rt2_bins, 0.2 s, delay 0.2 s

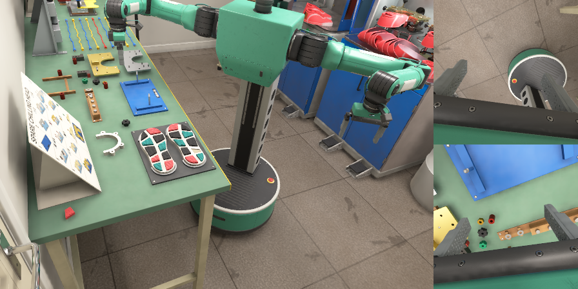R 344 -532 1053, 0 1 -100, 75 66 1, 110. L 345 525 1055, 0 0 -100, 29 -96 0, 110. Base. Camera 1394 421 1700, -72 -30 -63, -45 89 9

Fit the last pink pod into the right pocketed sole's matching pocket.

0 128 128 128 128 128 128 0 128 128 128 128 128 128 0 138 168 106
